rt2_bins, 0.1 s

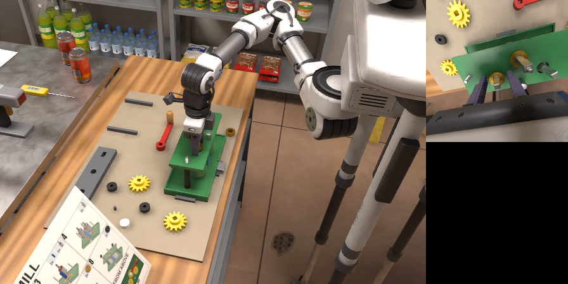R 575 24 144, 0 0 -100, 0 -100 0, 44. Base. Camera 372 836 938, 14 -72 -68, -98 -22 3

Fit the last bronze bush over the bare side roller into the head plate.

0 128 128 132 128 128 128 152 128 128 128
